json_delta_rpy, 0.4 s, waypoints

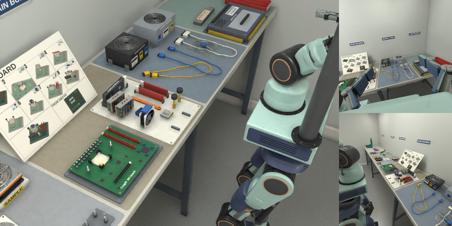R 15 -283 435, 98 -17 -13, -15 -98 12, 138. Base. Camera -66 1013 1008, 34 -65 -68, -88 -47 2

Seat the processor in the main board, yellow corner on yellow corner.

{"arm": {"position": {"x": 63.7, "y": 2.7, "z": -32.3}, "rotation": {"roll": -7.4, "pitch": 16.8, "yaw": 12.6}}, "base": {"forward": -0.1, "left": 0.1, "turn_left": 0.0}}
